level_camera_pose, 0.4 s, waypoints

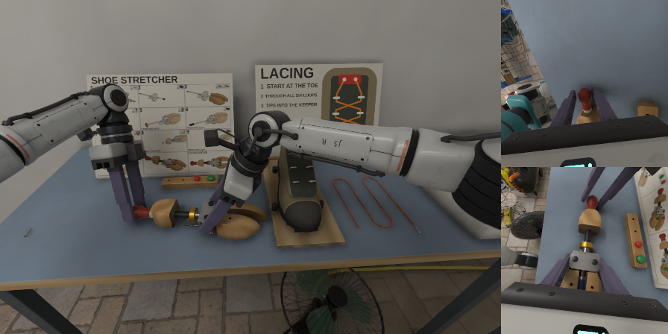R -95 397 364, -50 86 3, 6 0 100, 68. L -277 399 376, 13 90 -41, 6 41 91, 42. Base. Head 4 36. Camera 425, 0 58 81, 100 0 0
R476599341450586503506500600068 L431600344513590459506541591042 B500500500 E500500

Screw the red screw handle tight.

R476599341450587503506500600058 L431600344513590459506541591000
